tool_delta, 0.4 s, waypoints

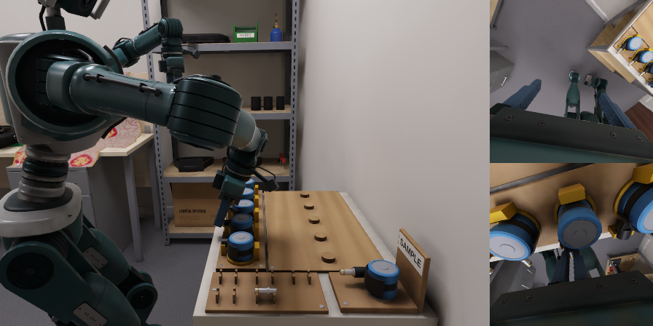R -67 347 721, -37 93 2, -3 1 -100, 9. L -233 86 1123, 0 100 0, 39 0 -92, 110. Base. Camera 387, -1 28 96, 100 2 0

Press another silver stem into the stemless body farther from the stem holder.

R500500500500500500491 L500500500 B500500500
